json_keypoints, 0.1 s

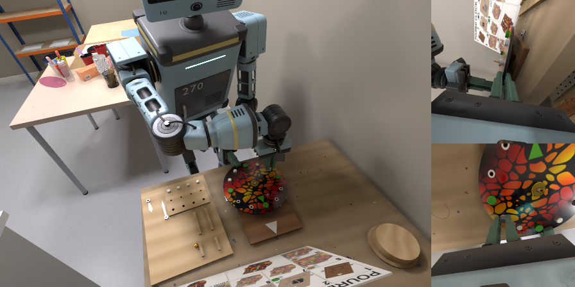R 500 33 61, 0 0 -100, -26 -96 0, 12. L 413 -47 34, 100 -8 0, 0 -1 -100, 6. Base. Camera 873 -361 685, -65 33 -69, 51 85 -8
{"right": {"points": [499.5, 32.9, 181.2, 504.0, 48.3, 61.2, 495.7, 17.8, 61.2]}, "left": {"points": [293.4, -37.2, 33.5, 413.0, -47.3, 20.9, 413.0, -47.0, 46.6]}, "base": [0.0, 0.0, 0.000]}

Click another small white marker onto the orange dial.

{"right": {"points": [499.7, 33.4, 179.2, 502.6, 43.2, 59.2, 497.4, 23.9, 59.2]}, "left": {"points": [293.7, -37.1, 33.3, 413.3, -47.2, 22.8, 413.4, -46.9, 42.8]}, "base": [-0.1, 0.0, 0.000]}
